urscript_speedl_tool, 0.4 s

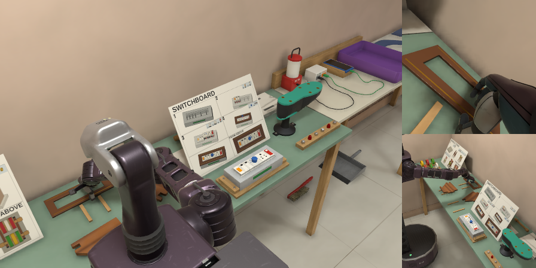R -436 922 863, 0 100 -1, -62 1 78, 21, tips 14 16 90, 14 62 91, 6 36 62, -8 34 55, -18 33 50. Base. Camera 1713, -1 60 80, 100 2 0

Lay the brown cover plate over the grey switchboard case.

speedl(in_tool([-0.002, 0.001, 0.019, 0.00, 0.00, 0.00]), a=5)
rq_move(194)
set_thumb([0.000, 0.008, 0.000])
set_index([0.000, -0.006, -0.001])
set_middle([0.000, 0.000, 0.000])
set_ring([0.000, 0.000, 0.000])
set_little([0.000, 0.000, 0.000])
set_base([0.000, 0.000, 0.000])
